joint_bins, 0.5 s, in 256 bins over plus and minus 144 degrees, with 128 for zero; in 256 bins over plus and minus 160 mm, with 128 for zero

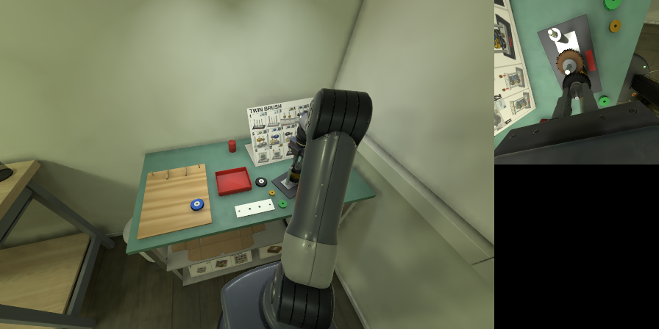R joints 29 44 74 0 62 42, 509 -246 948, -1 0 -100, -94 -33 1, 23. Torso joints 516. Base. Head -16 46. Camera 19 130 1543, 67 -19 -72, -28 -96 0

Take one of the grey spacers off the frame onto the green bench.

128 124 126 128 134 128 35 128 128 128 128 128 128
